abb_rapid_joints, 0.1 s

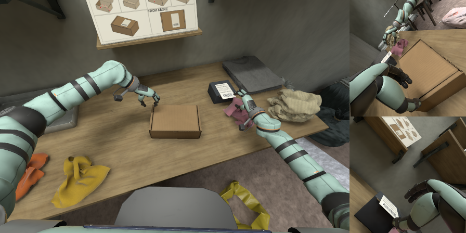R joints 14 42 -21 89 -41 -5 88, 574 -292 917, 71 19 -67, 65 17 74, 44, tips 13 11 104, 18 68 105, 4 68 105. L joints 57 46 -53 82 114 -72 -26, 513 125 942, 0 0 -100, -15 99 0, 33, tips 13 -16 104, 18 -62 105, 3 -62 105. Torso joints 315. Base. Head 1 51. Camera 98 0 1434, 58 2 -81, 2 -100 0
T_ROB_R: MoveAbsJ [13.9,41.8,-21.2,89.4,-41.4,-5.4,87.5], vmax, fine, tool0;
T_ROB_R: g_MoveTo 44.1;
T_ROB_R: Set_thumb [12.7,11.0,104.3];
T_ROB_R: Set_index [17.6,67.6,104.8];
T_ROB_R: Set_middle [3.5,67.7,105.1];
T_ROB_L: MoveAbsJ [56.7,45.6,-52.8,82.5,114.3,-72.4,-25.7], vmax, fine, tool0;
T_ROB_L: g_MoveTo 33.4;
T_ROB_L: Set_thumb [12.7,-16.2,103.9];
T_ROB_L: Set_index [17.8,-62.3,105.2];
T_ROB_L: Set_middle [3.4,-62.2,105.4];
Set_torso [314.7];
Set_base [0.0,0.0,0.0];
Set_head [1.3,51.1];

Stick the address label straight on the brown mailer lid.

T_ROB_R: MoveAbsJ [15.0,35.1,-17.2,82.9,-46.5,0.2,83.8], vmax, fine, tool0;
T_ROB_R: g_MoveTo 44.4;
T_ROB_R: Set_thumb [12.9,10.7,104.2];
T_ROB_R: Set_index [17.6,67.7,104.8];
T_ROB_R: Set_middle [3.6,68.1,105.0];
T_ROB_L: MoveAbsJ [56.7,45.7,-52.8,82.6,114.2,-72.4,-25.7], vmax, fine, tool0;
T_ROB_L: g_MoveTo 33.0;
T_ROB_L: Set_thumb [12.8,-16.3,104.0];
